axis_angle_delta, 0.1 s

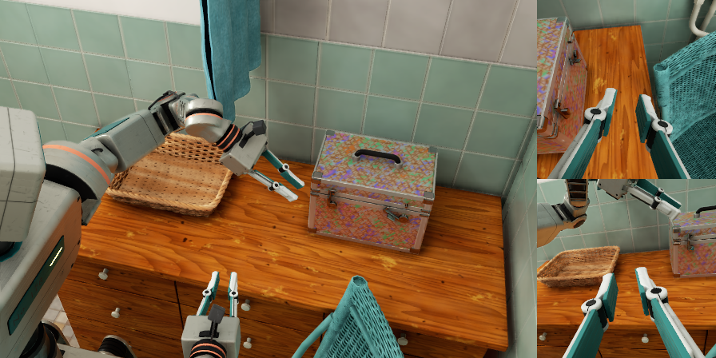R 516 111 306, -14 97 -18, 99 15 5, 25. L 600 392 323, 78 -3 -62, -21 -95 -22, 26. Camera 762 -562 1275, -16 71 -69, 97 23 0

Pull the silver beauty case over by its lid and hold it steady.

right position: 1.2 3.4 -2.6; rotation: -0.48 0.33 -0.81 2.5
left position: 4.8 4.5 -1.1; rotation: 0.42 0.09 0.90 6.3
